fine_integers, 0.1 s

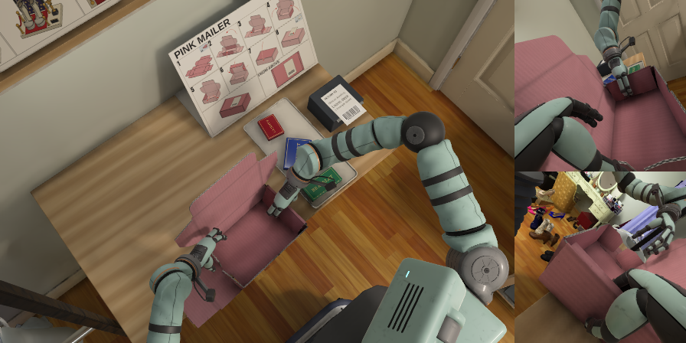R 494 -59 886, -1 8 -100, -5 100 8, 23, tips 11 24 103, 14 59 104, 2 60 105. L 494 159 968, -11 -27 -96, -55 82 -16, 69, tips 12 1 105, 18 -80 106, 3 -80 106. Base. Camera 217 257 2222, 28 -23 -93, -64 -77 0
49381,-5937,88584,778,-31306,-1330,2266,1115,2446,10261,1411,5933,10444,214,6012,10497,49360,15940,96776,8350,-28146,3370,6904,1214,120,10512,1793,-8042,10578,328,-8045,10557,0,0,0

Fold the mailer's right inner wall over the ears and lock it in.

49368,-5481,88619,844,-31298,-235,3463,1271,1576,10416,1567,6547,10502,271,6341,10486,48728,15842,97345,9999,-25720,4264,7186,1242,323,10469,1804,-8097,10555,279,-8117,10549,-4,-5,1
